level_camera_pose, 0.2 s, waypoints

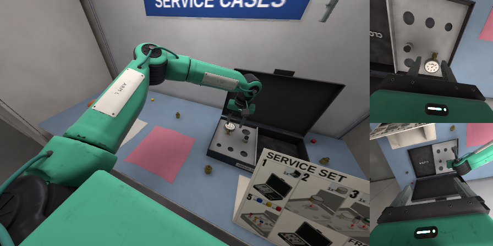R 381 15 354, 0 100 0, -90 0 43, 110. L 251 432 454, 0 100 1, -91 0 42, 51. Base. Head 26 43. Camera 570, 0 69 73, 100 0 0
R595504339500600500410500543110 L563608363500600501409500542051 B500500500 E500500

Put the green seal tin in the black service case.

R595504338500600500410500543110 L553608368500600501409499542053
